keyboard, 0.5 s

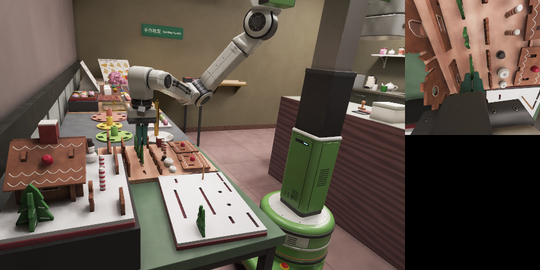R -196 315 845, 0 100 0, 92 0 39, 7. Base. Camera 404, 2 31 95, 100 -7 0

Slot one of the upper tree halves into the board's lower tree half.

> d49 r26 s77 q19
